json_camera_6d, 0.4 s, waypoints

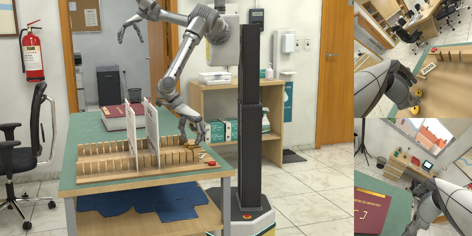R -258 -433 2124, 4 97 23, -100 3 5, 104, tips 9 -10 133, 25 112 135, 7 113 135, -11 113 131. L 58 89 1525, 4 97 23, -93 -5 37, 33, tips 15 -26 134, 26 -75 135, 7 -75 135, -11 -43 72. Base. Camera 1333, -3 -97 -23
{"right": {"position": [-0.258, -0.433, 2.124], "rotation": [-0.039, 0.228, -0.973, -0.999, 0.026, 0.047], "gripper": 0.104, "thumb": [0.009, -0.010, 0.133], "index": [0.025, 0.112, 0.135], "middle": [0.007, 0.113, 0.135], "ring": [-0.011, 0.113, 0.131]}, "left": {"position": [0.058, 0.089, 1.525], "rotation": [-0.374, 0.225, -0.900, -0.926, -0.049, 0.373], "gripper": 0.033, "thumb": [0.015, -0.026, 0.134], "index": [0.026, -0.075, 0.135], "middle": [0.007, -0.075, 0.135], "ring": [-0.011, -0.043, 0.072]}, "base": [0.000, 0.000, 0.000]}

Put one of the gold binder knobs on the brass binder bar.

{"right": {"position": [-0.258, -0.432, 2.124], "rotation": [-0.040, 0.228, -0.973, -0.999, 0.027, 0.047], "gripper": 0.104, "thumb": [0.009, -0.010, 0.133], "index": [0.025, 0.112, 0.135], "middle": [0.007, 0.113, 0.135], "ring": [-0.011, 0.113, 0.131]}, "left": {"position": [0.058, 0.114, 1.531], "rotation": [-0.378, 0.224, -0.899, -0.925, -0.050, 0.376], "gripper": 0.032, "thumb": [0.015, -0.026, 0.134], "index": [0.025, -0.075, 0.136], "middle": [0.007, -0.076, 0.136], "ring": [-0.011, -0.043, 0.072]}, "base": [0.000, 0.000, 0.000]}
